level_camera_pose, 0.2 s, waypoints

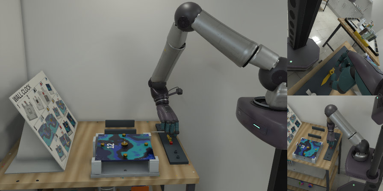R 130 482 1030, 0 100 0, 41 0 -91, 12, tips 18 28 106, 17 66 108, 6 44 74, -10 40 66, -21 40 59. Base. Camera 1352, 1 28 96, 100 -4 0
R533620508500600500541500409012t500500500i500500500m500500500r500500500l500500500 B500500500

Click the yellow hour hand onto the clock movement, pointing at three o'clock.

R533625508500600500541500409013i500501500m500500499r500501500l499500500
